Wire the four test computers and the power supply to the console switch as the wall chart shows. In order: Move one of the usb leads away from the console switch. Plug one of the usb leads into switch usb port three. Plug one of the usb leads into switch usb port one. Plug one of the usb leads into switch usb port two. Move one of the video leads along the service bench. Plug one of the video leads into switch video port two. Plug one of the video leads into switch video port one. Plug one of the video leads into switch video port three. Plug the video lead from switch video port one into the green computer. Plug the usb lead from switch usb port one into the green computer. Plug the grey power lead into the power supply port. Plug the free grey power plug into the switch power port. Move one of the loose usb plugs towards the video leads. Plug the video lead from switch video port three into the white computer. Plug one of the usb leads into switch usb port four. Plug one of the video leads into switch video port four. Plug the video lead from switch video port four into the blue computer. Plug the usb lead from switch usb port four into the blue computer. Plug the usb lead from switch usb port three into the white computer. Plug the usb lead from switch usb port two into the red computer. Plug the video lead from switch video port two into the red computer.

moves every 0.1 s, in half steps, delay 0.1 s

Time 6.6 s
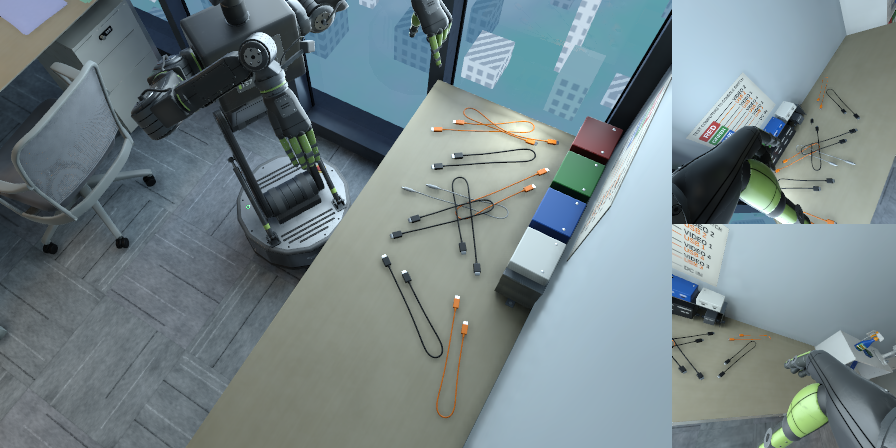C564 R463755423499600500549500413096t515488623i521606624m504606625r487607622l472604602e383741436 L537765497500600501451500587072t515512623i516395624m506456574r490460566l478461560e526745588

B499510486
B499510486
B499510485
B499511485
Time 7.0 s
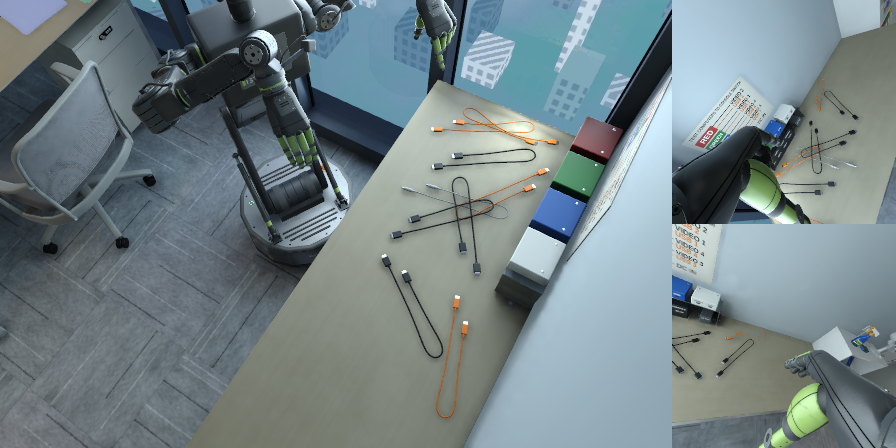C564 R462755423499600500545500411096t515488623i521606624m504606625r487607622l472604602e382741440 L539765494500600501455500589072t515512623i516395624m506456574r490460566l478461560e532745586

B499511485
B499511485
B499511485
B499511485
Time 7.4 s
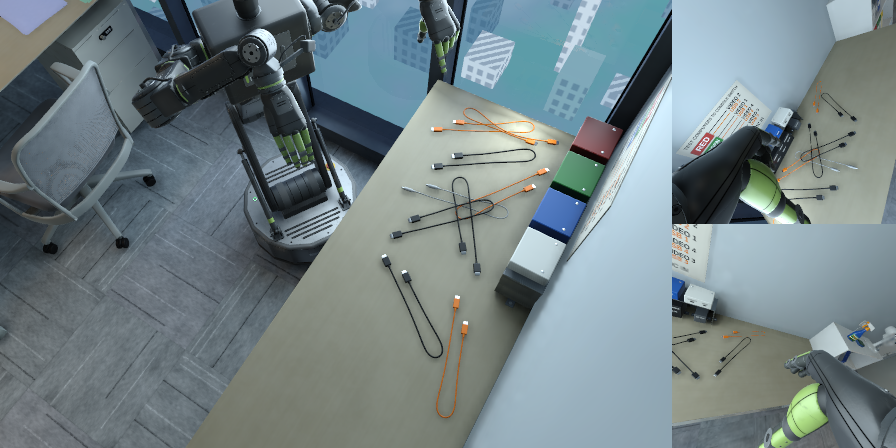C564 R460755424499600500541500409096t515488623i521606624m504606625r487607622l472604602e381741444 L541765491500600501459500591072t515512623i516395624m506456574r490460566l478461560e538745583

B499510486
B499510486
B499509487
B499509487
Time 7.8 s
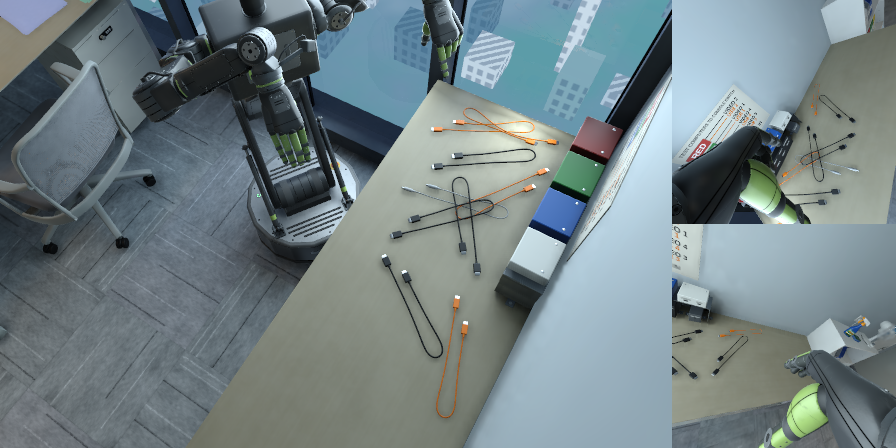C564 R459755424499600500537500407096t515488623i521606624m504606625r487607622l472604602e381741448 L542765488500600501463500593072t515512623i516395624m506456574r490460566l478461560e543745580

B499509488
B499508489
B499507490
B499506491
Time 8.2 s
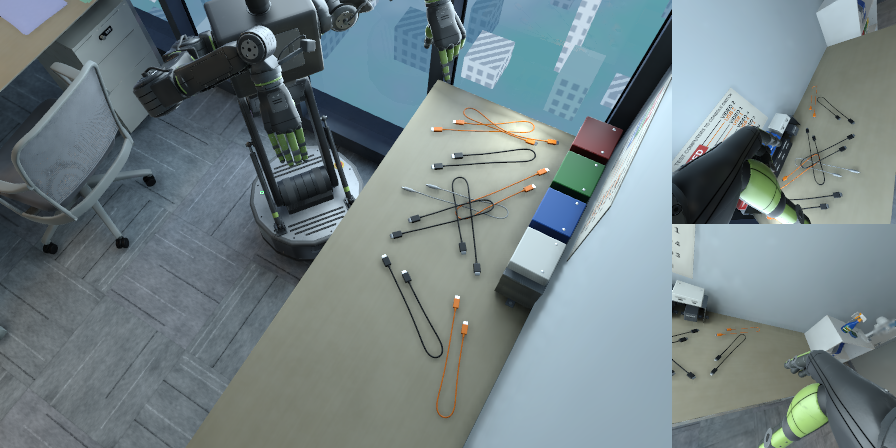C564 R458755425499600500534500406096t515488623i521606624m504606625r487607622l472604602e381741452 L544765486500600501466500594072t515512623i516395624m506456574r490460566l478461560e548745578

B499506492
B499505494
B500504495
B500503496
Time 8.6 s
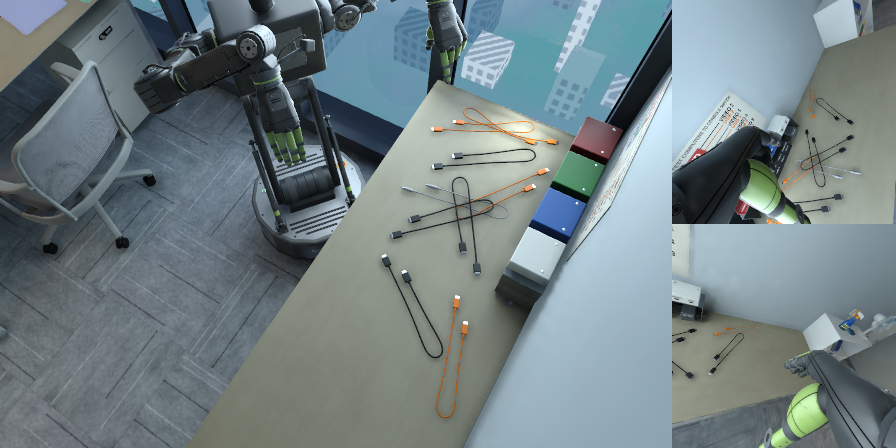C564 R457755425499600500532500405096t515488623i521606624m504606625r487607622l472604602e381741454 L544765484500600501468500595072t515512623i516395624m506456574r490460566l478461560e551745576

B500502497
hold
hold
hold
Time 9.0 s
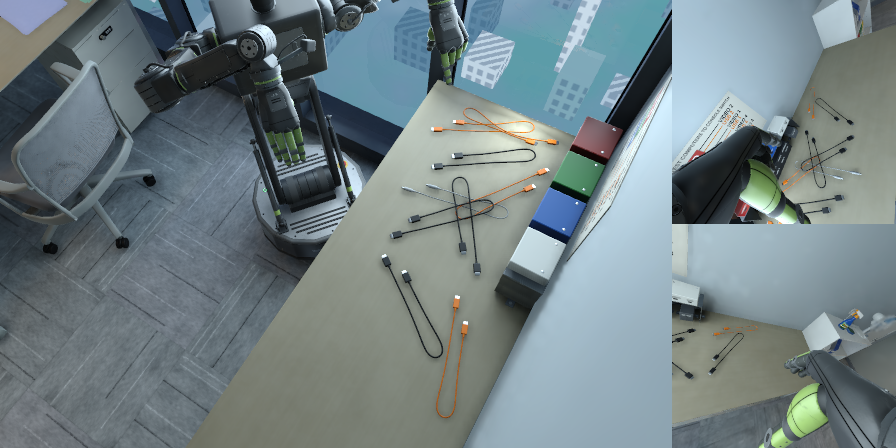C564 R457755425499600500531500405096t515488623i521606624m504606625r487607622l472604602e381741455 L545765483500600501469500595072t515512623i516395624m506456574r490460566l478461560e552745575

hold
hold
hold
hold
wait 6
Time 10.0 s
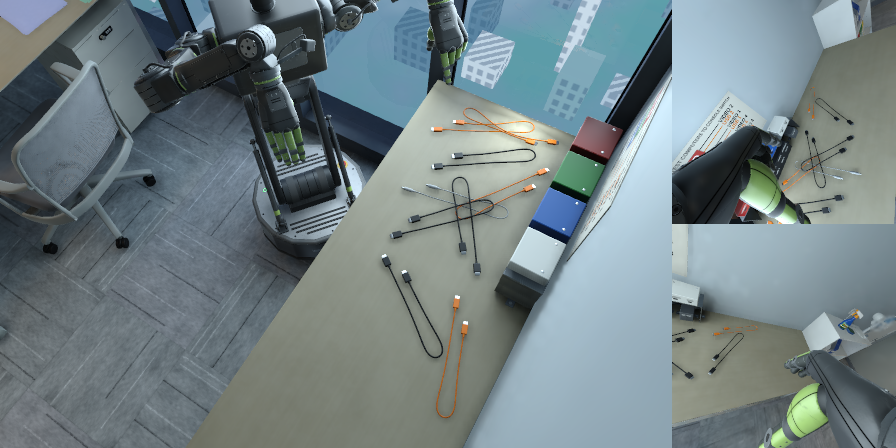C564 R457755425499600500531500405096t515488623i521606624m504606625r487607622l472604602e381741455 L545765484500600501469500595072t515512623i516395624m506456574r490460566l478461560e552745575

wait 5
B503500496
B511500483
B522500465
B532499450
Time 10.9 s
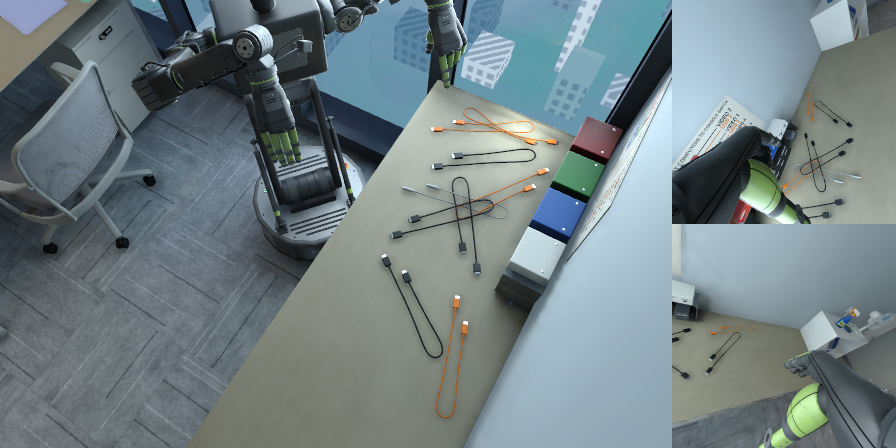C564 R454754424499600500528500404096t515488623i521606624m504606625r487607622l472604602e380741454 L543764479500600500472500596072t515512623i516395624m506456574r490460566l478461560e553745571

B537498444
B536499446
B529499455
B517499473
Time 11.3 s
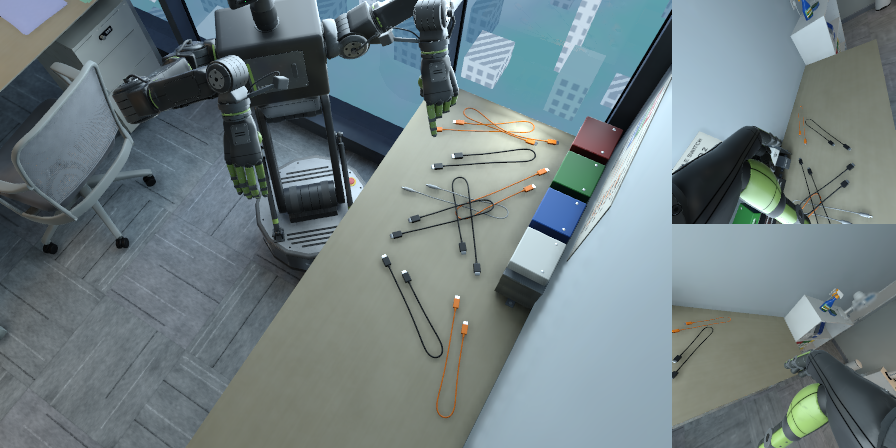C564 R437756403499600501512501401096t515488623i521606624m504606625r487607622l472604602e369741449 L534765443500600501488499599072t515512623i516395624m506456574r490460566l478461560e558744537

hold
hold
hold
hold
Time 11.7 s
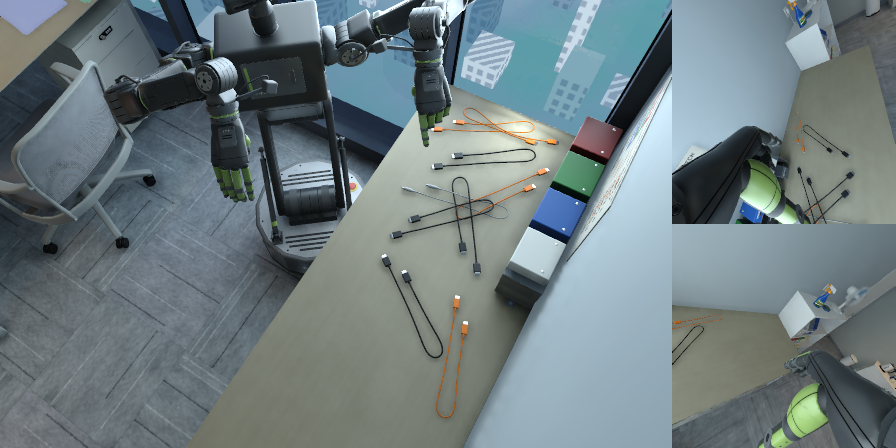C564 R433754404499600500510500400096t515488623i521606624m504606625r487607622l472604602e365740448 L531764441500600500491500600072t515512623i516395624m506456574r490460566l478461560e560746528

hold
hold
hold
hold
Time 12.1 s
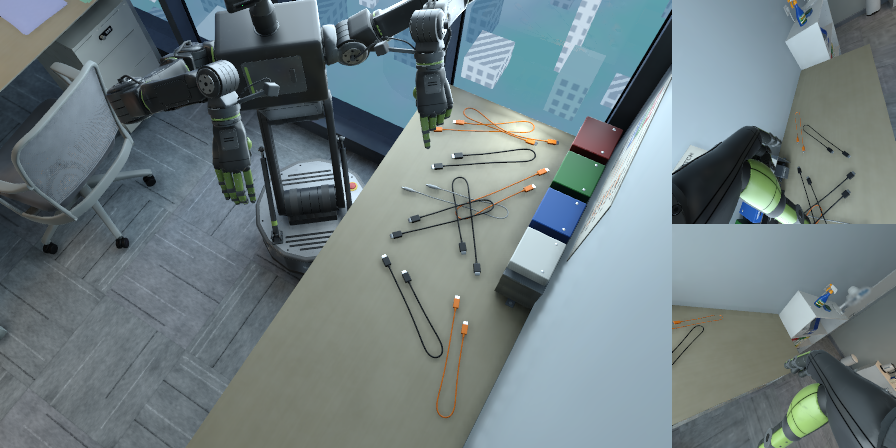C564 R434755401499600501509501400096t515488623i521606624m504606625r487607622l472604602e366741448 L532765439500600501491499600072t515512623i516395624m506456574r490460566l478461560e559745527

hold
hold
R497500501 E507502
E529510
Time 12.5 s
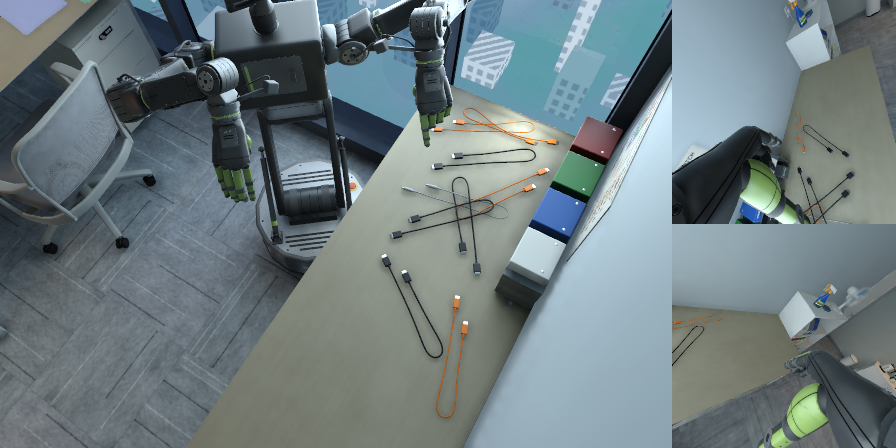C564 R434755403499600500509500400096t515488623i521606624m504606625r487607622l472604602e366740448 L532764440500600500491500600072t515512623i516395624m506456574r490460566l478461560e559745528

E562522
E594533
E613539
E612539
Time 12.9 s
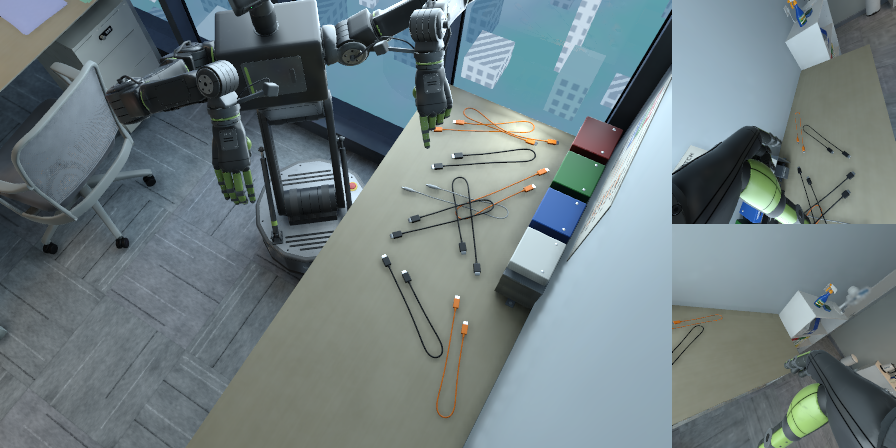C564 R434755402499600500509501400096t515488623i521606624m504606625r487607622l472604602e366741448 L532765439500600501491499600072t515512623i516395624m506456574r490460566l478461560e559745527

E592532
E558520
hold
hold
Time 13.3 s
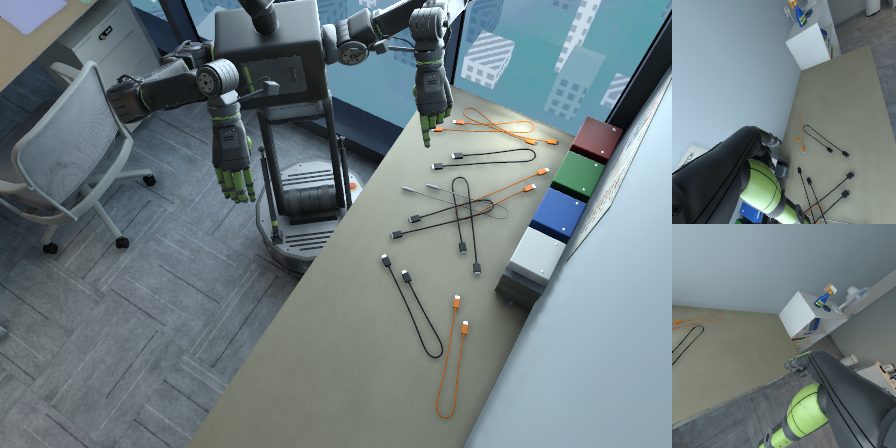C564 R434755402499600500510500400096t515488623i521606624m504606625r487607622l472604602e365741448 L532765440500600500491500600072t515512623i516395624m506456574r490460566l478461560e559745528

hold
hold
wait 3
L501500502500498500500
L511508498501490502500
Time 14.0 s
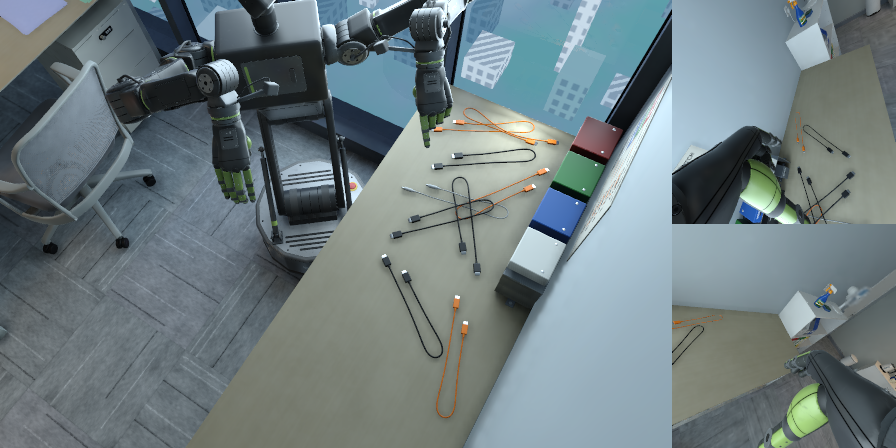C564 R434755402499600500509500400096t515488623i521606624m504606625r487607622l472604602e365741448 L532765440500600500491500600072t515512623i516395624m506456574r490460566l478461560e559745527

L524516497500480504500
L538526498500470504500e512524497
L552538497501462506500e517534497
L562550495501452509500e520542498
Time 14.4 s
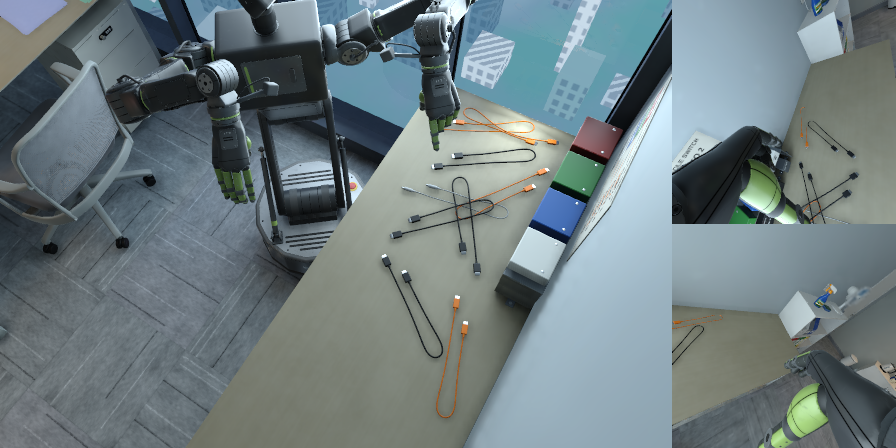C564 R433755402499600500509500400096t515488623i521606624m504606625r487607622l472604602e365741448 L537768439498600501477499597072t515512623i516395624m506456574r490460566l478461560e561748528

L571558495498444508500e520546498
L577564496495438508500e519550500
L581572499493432509500e518556499
L583580502491426508500e518564499
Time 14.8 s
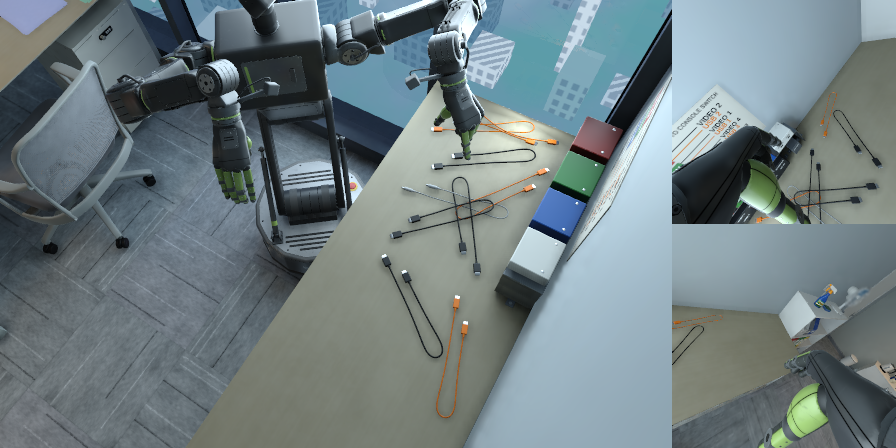C564 R434755402499600500509500400096t515488623i521606624m504606625r487607622l472604602e365741448 L552781437491600497441497581072t515512623i516395624m506456574r490460566l478461560e565758527

L580584506487426505500
L576584506482426501500
L571582509478424499500
L563580512477426497500
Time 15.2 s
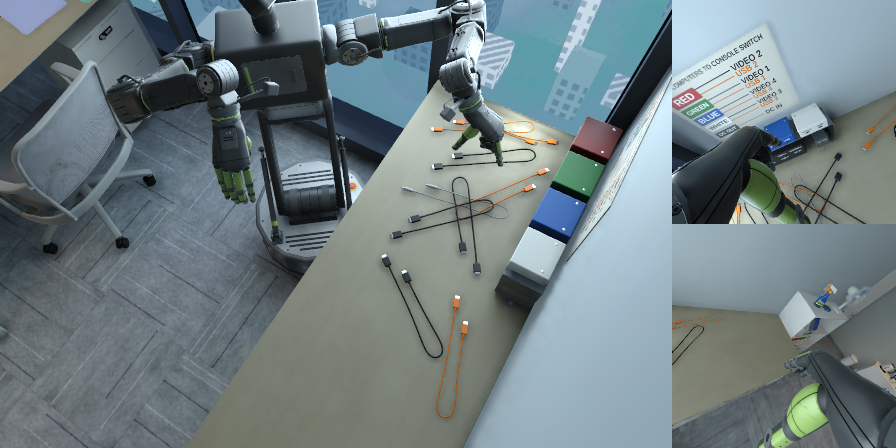C564 R434755402499600500509500400096t515488623i521606624m504606625r487607622l472604602e365741448 L570798436491598481408499539072t515512623i516395624m506456574r490460566l478461560e568773527

L553574515474432495500
L544566516472438491500
L535562516469442491500e495562496
L526552517469448491500e493560497
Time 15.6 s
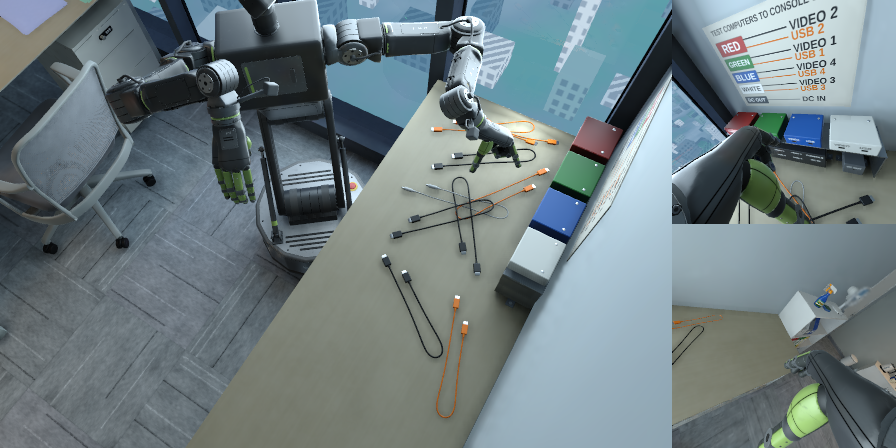C564 R434755402499600500509500400096t515488623i521606624m504606625r487607622l472604602e365741448 L582814437507592461401503489072t515512623i516394624m506456574r490460566l478461560e569788527

L516544516469456491500e492554498
L511536514473462490500e492546498
L506526510476470491500e492540498
L502518508480476493500e492532495
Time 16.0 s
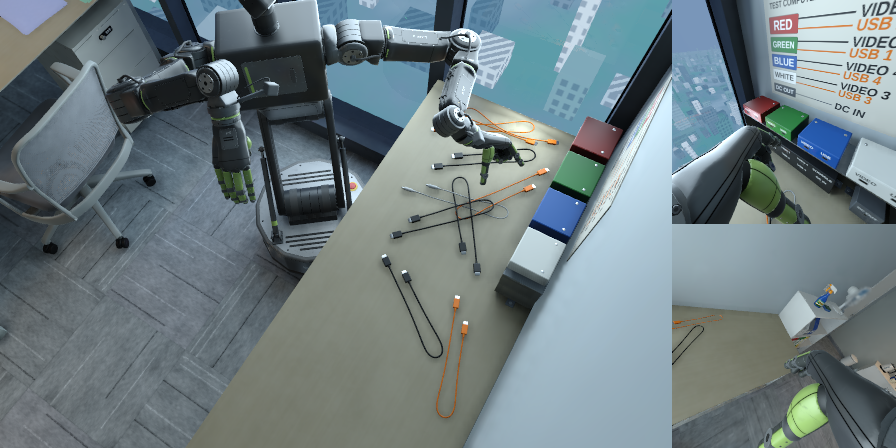C564 R434755402499600500509500400096t515488623i521606624m504606625r487607622l472604602e365741448 L588824439528580448410503456072t515512623i516395624m506456574r490460566l478461560e567800526

R497498502 L500512507485484495500
L497506507491490496500
hold
hold
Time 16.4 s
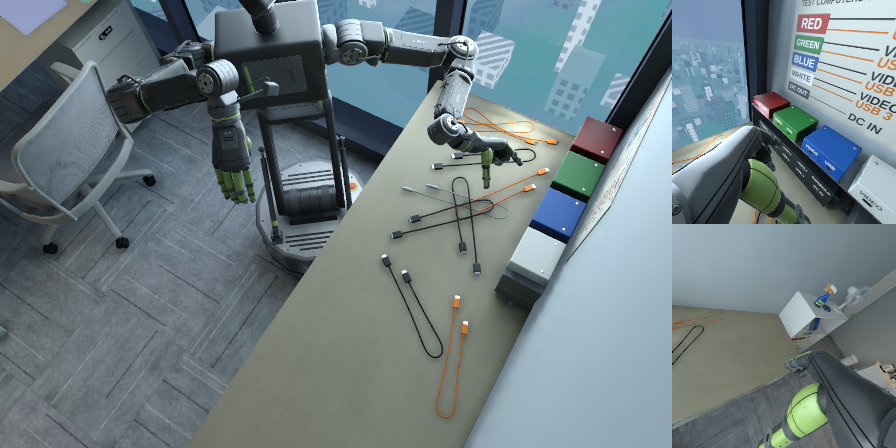C564 R434755402499600500509500400096t515488623i521606624m504606625r487607622l472604602e365741448 L589827440539573443417500444072t515512623i516395624m506456574r490460566l478461560e566805526

L499496503
hold
Lt500497501i500503501
L498498504500502500500t500488501i499511501
L499500505501504502500i499511501
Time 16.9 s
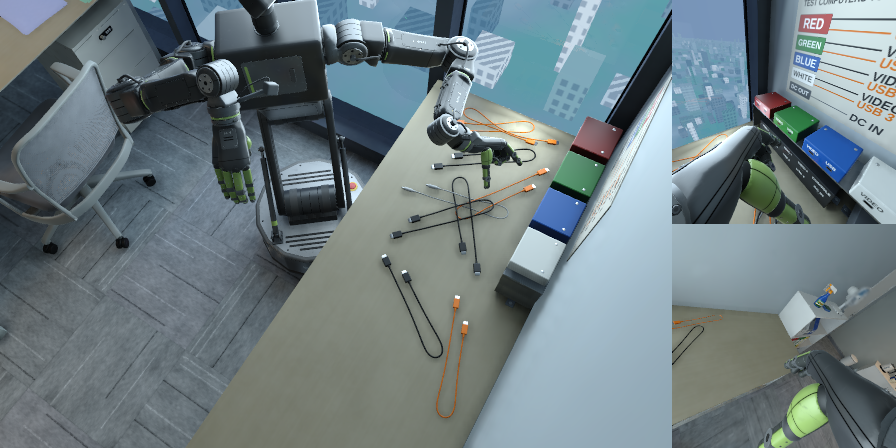C564 R434755402499600500509500400096t515488623i521606624m504606625r487607622l472604602e365741448 L589827440539572443417500444070t515511623i516396624m506456574r490460566l478461560e566805526

L500504512504510502500t500488500i500513497
L500508516507514503500t500491496i500512489e501490530
L501512521510518506500t500489490i501514483e496502537
L501514525511522507500t501488483i501511486e488524542
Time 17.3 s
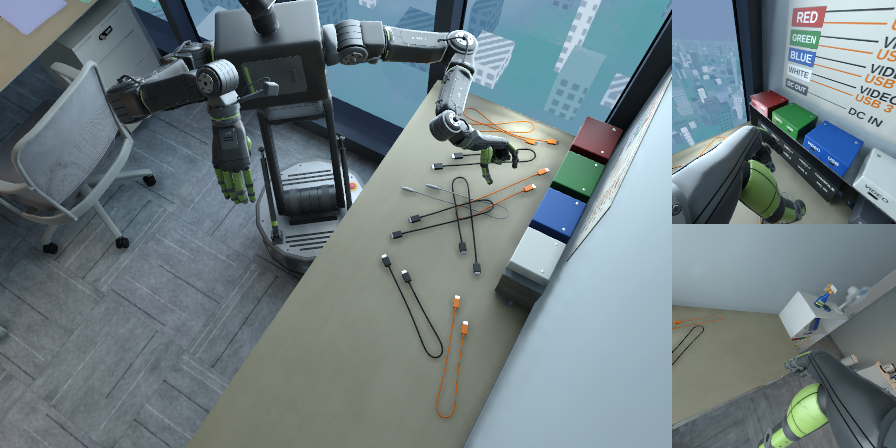C564 R434755402499600500509500400096t515488623i521606624m504606625r487607622l472604602e365741448 L589829442532575443413500451044t515495623i515415619m506456574r490460566l478461560e566804530

L503520533514528508500t500491486i501510493
L506526538518534508500t501489491i501509498
L508530544523540507500t501490497i501506500
L508534549526544505500t500498499i500502499
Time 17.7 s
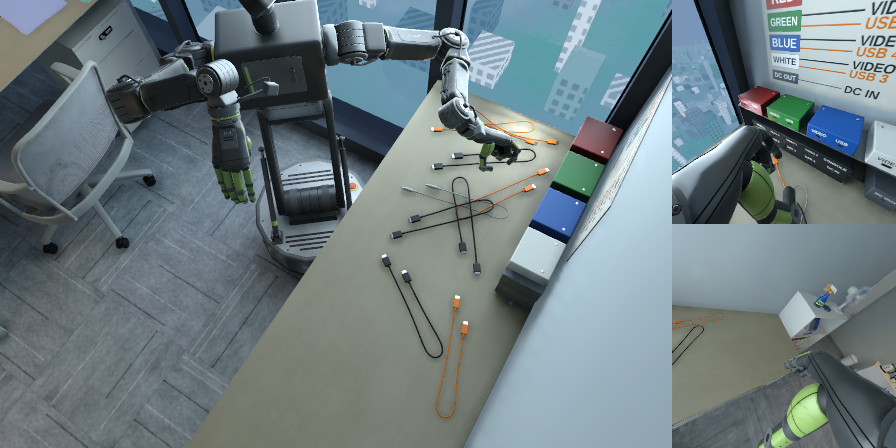C564 R434755402499600500509500400096t515488623i521606624m504606625r487607622l472604602e365741448 L590835449515584447404500472024t516481607i517428608m506456574r490460566l478461560e562811541

L512536548527548503500t500493498i501509497m500500498r500499498l501500498e475512556
L519536547528550500500t500499500i500501500m501500500r500499500l501500500e481498551
L523536542530550499500m500500501
L530538538530550496500t500500501m500500501r500500501l500500501
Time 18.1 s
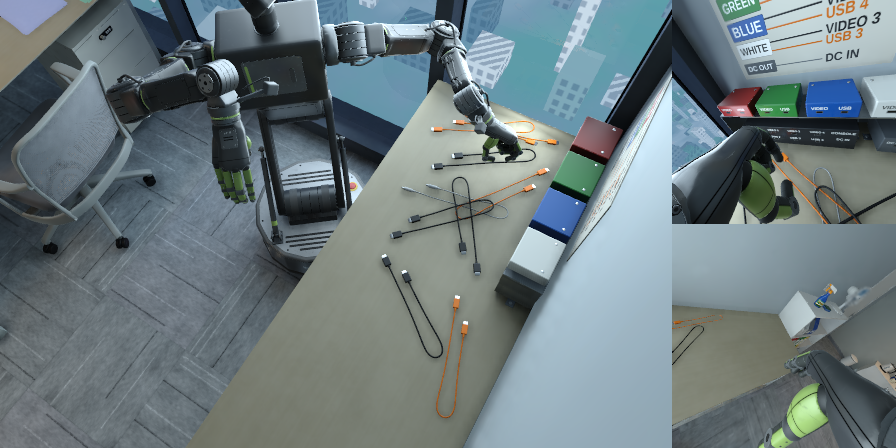C564 R434755402499600500509500400096t515488623i521606624m504606625r487607622l472604602e365741448 L593844459497593464400500508016t517476606i517433607m507457573r490460565l479461559e556814553

L537538534528550493500
L543538530527550491500e500494504
L550536526527550486500e504494495
L556536520526550485500e512484488
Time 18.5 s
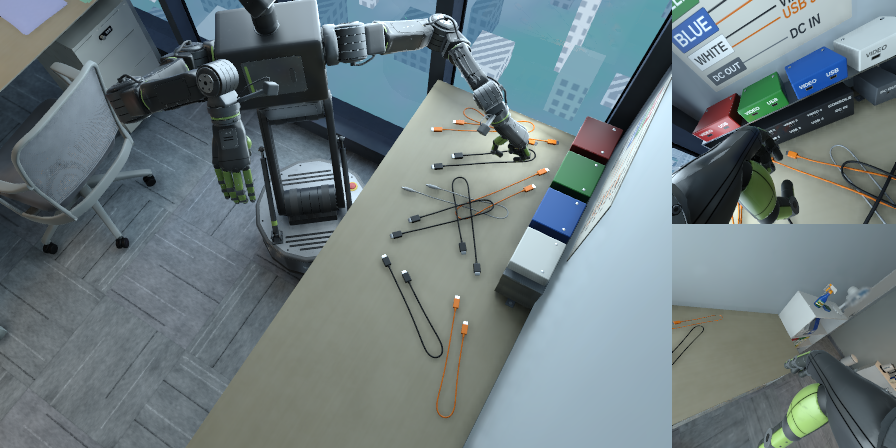C564 R434755402499600500510500400096t515488623i521606624m504606625r487607622l472604602e365741448 L602853467493599486410500544017t516475607i517431608m506456574r490460566l479461560e556812557

L560538515525550483500
L563536512522548482500
L564538511518546480500e513496471
L562542510516546479500e510502471
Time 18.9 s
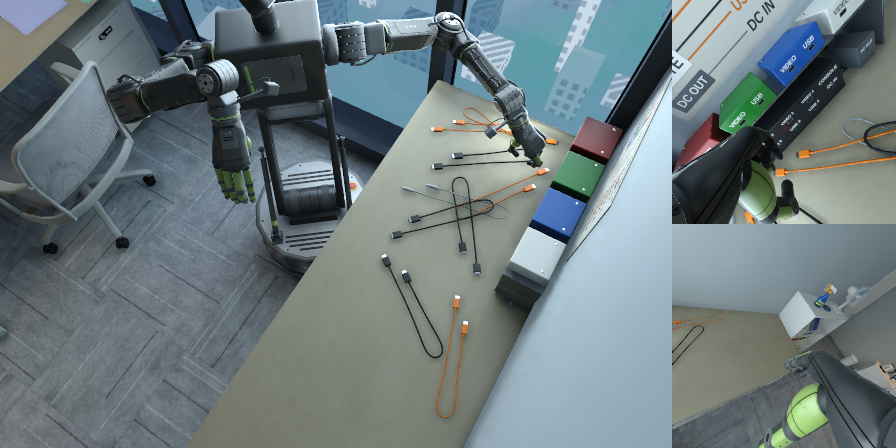C564 R434755402499600500509500400096t515488623i521606624m504606625r487607622l472604602e365741448 L616862470504600504432499573017t516475607i517431608m506456574r490460566l479461560e559807553

L554546509514542480500
L547548509512534481500
L535546507507526484500
L522540506503518489500
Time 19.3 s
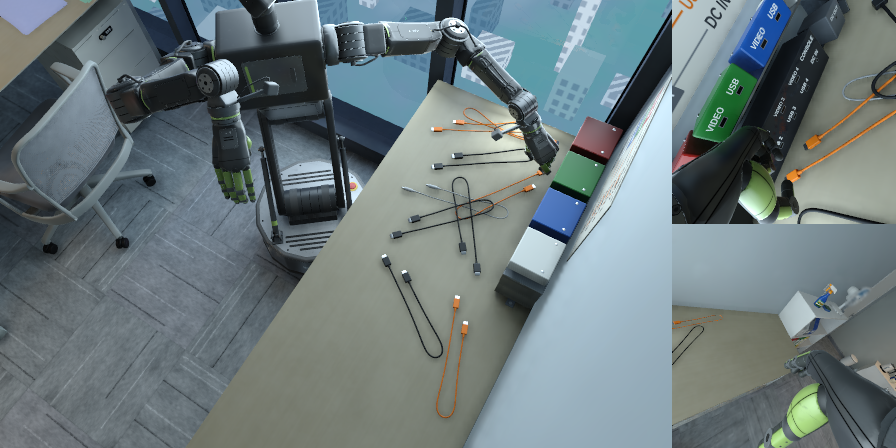C564 R434755402499600500509500400096t515488623i521606624m504606625r487607622l472604602e365741448 L628873472519597511455499589017t516475607i517431608m506456574r490460566l479461560e562807546

L509528504501508495500
L502518503501502497500
L498508501
L497504502
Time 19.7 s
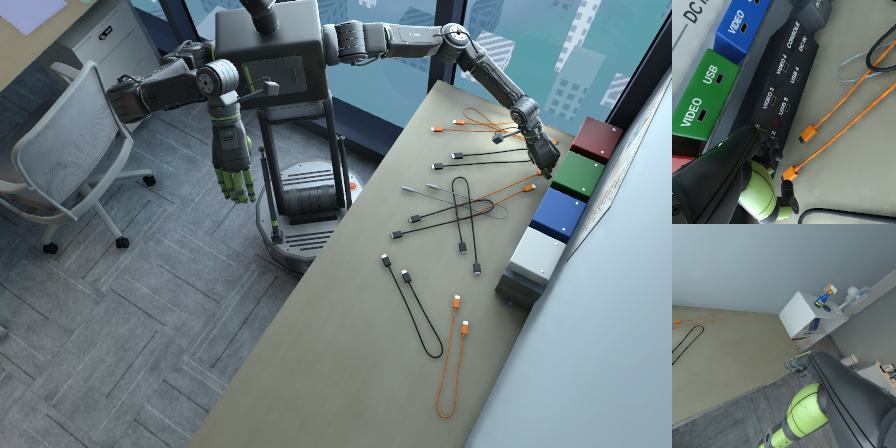C564 R434755402499600500509500400096t515488623i521606624m504606625r487607622l472604602e365741448 L631879472524597510460500592017t516475607i517431608m506456574r490460566l479461560e562809543

hold
hold
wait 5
L495494503
L495492503
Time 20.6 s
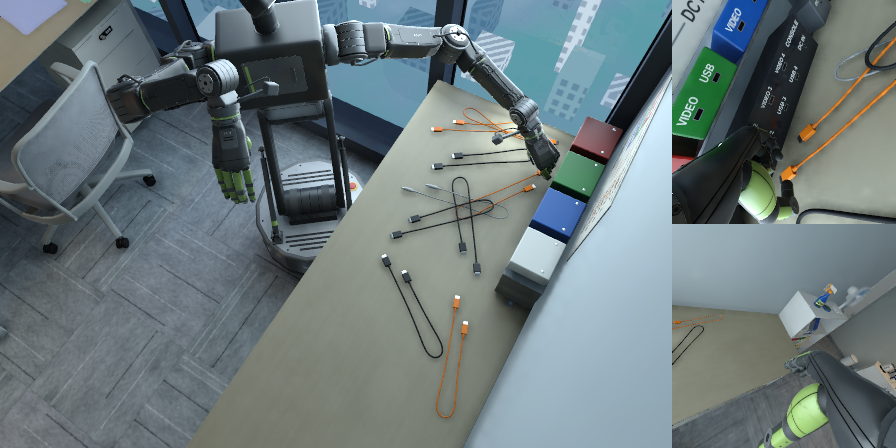C564 R434755402499600500509500400096t515488623i521606624m504606625r487607622l472604602e365741448 L631879472524597510460500592017t516475607i517431608m506456574r490460566l479461560e562809542

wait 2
Lt500501500i500499500
L496498500500502500500t500505500i499495500
L493500497500504500500
L494504494500504500500
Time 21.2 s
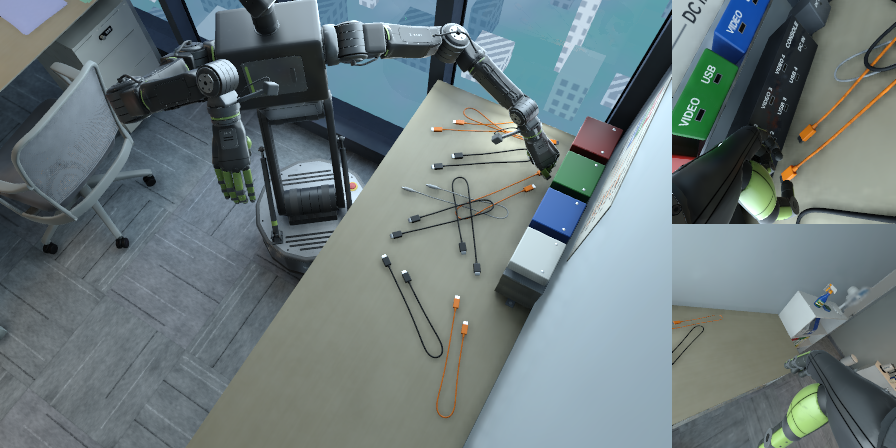C564 R434755402499600500509500400096t515488623i521606624m504606625r487607622l472604602e365741448 L631879472524597510460500592019t516477607i517429608m506456574r490460566l479461560e562809543

L494504494500504500500
L495506496
L496506500
L497508502
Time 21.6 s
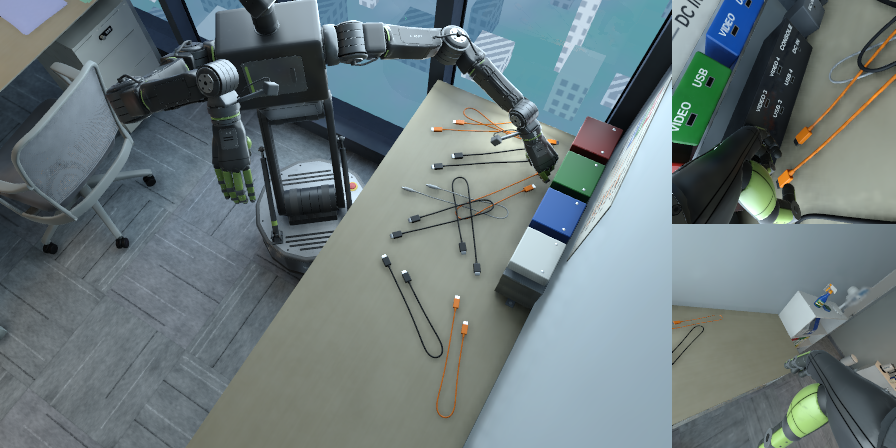C564 R434755402499600500509500400096t515488623i521606624m504606625r487607622l472604602e365741448 L630881470524597510463500593024t517480607i516426608m506456574r490460566l479461560e562810541

L497508502
L497508502
L498510504
L498510504
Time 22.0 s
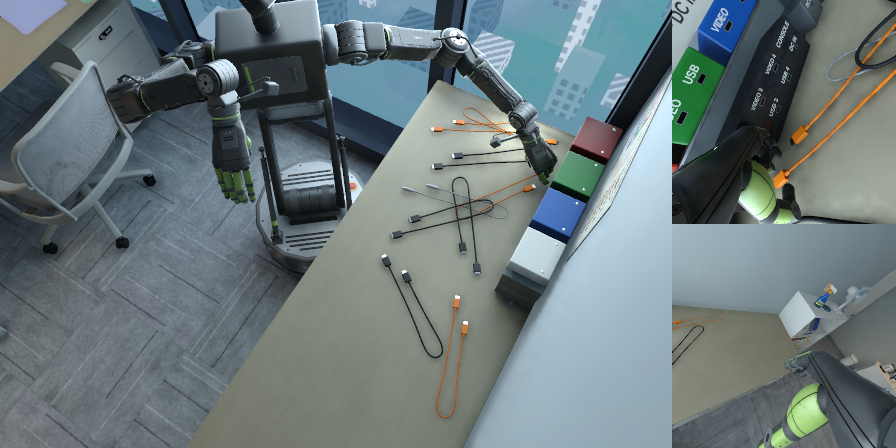C564 R434755402499600500509500400096t515488623i521606624m504606625r487607622l472604602e365741448 L630883470524597510463500593024t517480607i516426608m506456574r490460566l479461560e562812541

L497508502
L497508502
L498506501
L497508502
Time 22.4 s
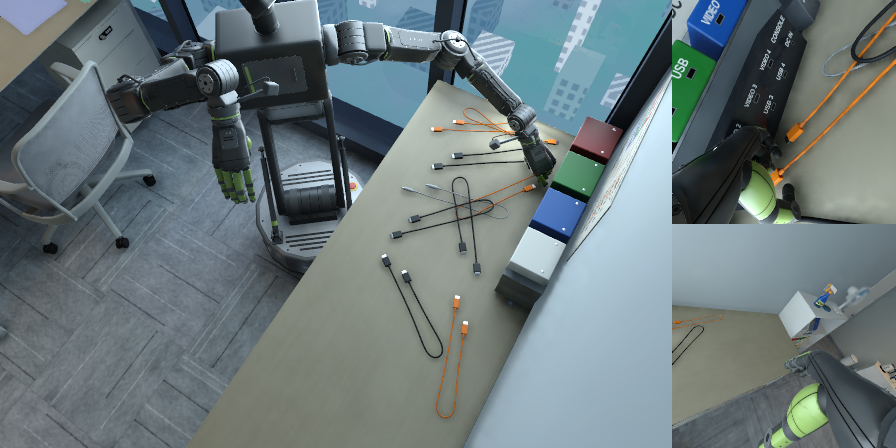C564 R434755402499600500509500400096t515488623i521606624m504606625r487607622l472604602e365741448 L630886470524597510463500593024t517480607i516426608m506456574r490460566l479461560e561813540

L497496502
Li500498501
hold
hold
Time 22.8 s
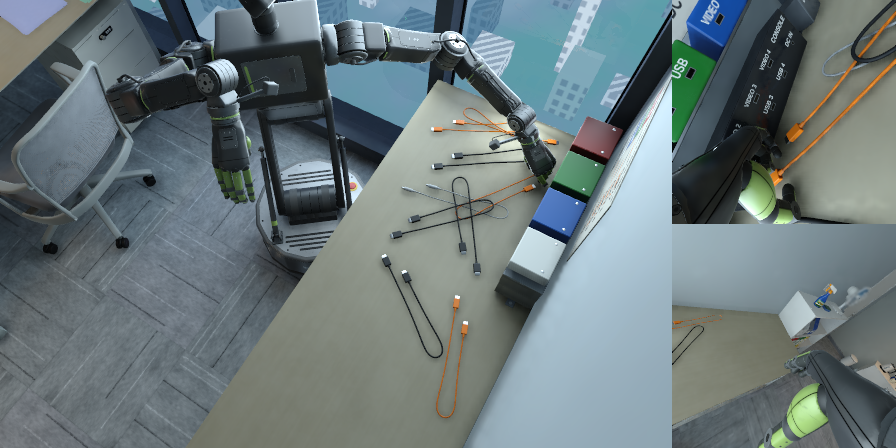C564 R434755402499600500509500400096t515488623i521606624m504606625r487607622l472604602e365741448 L630886470524597510463500593024t516480607i516426608m506456574r490460566l479461560e561813539

hold
hold
L499496503t500494499i500505500
L500496504502500499500
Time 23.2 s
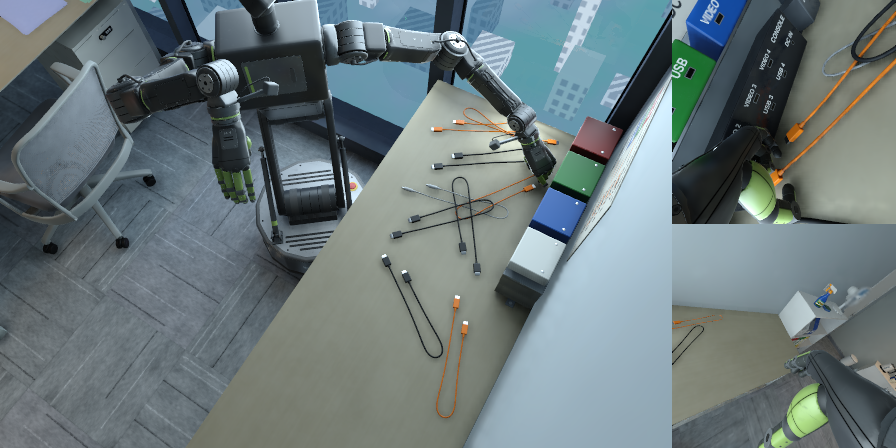C564 R434755402499600500509500400096t515488623i521606624m504606625r487607622l472604602e365741448 L630886470524597510463500593024t517480607i517425607m506456574r490460566l479461560e561813540

Lt501495500
L498496501i501505500
Li501505500
Lt500499500
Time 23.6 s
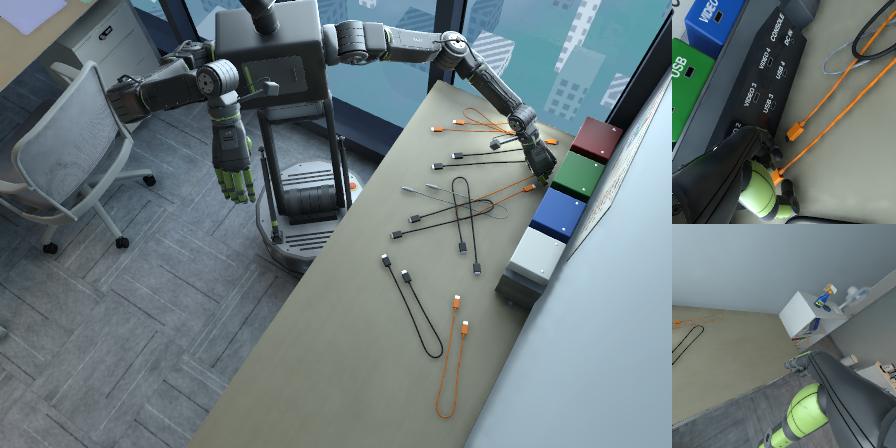C564 R434755402499600500509500400096t515488623i521606624m504606625r487607622l472604602e365741448 L630886470524597510463499593016t517475607i517431607m506456574r490460566l479461560e561813539

Lt500498500i500505501
Lt500497500i500505501
Lt500496500i500505500
Lt500496500i501505500
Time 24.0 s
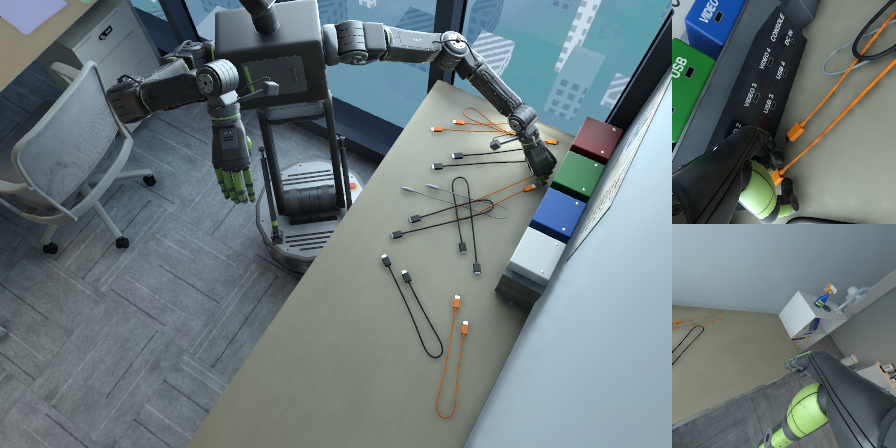C564 R434755402499600500509500400096t515488623i521606624m504606625r487607622l472604602e365741448 L630886470524597510463499593011t517473607i518437608m506457574r490460566l479461560e561813539

Lt500496500i501505500
Lt500497500i500505500
Lt500497500i500505500
Lt500497500i500505500
